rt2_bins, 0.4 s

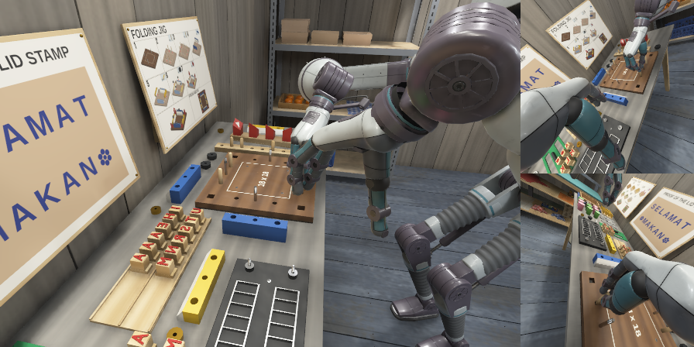R 664 23 85, 6 5 -100, 77 64 8, 1, tips 21 47 153, 33 68 155, 9 67 154. L 712 338 212, 0 0 -100, -50 86 0, 119, tips 22 14 152, 30 -130 154, 6 -130 154. Camera 893 695 479, -14 -86 -50, -99 15 1

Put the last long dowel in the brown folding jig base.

0 128 128 121 128 128 128 254 128 128 128 128 128 128 128 128 128 128 128 128 128 128 128 0 128 128 128 128 128 128 128 128 128
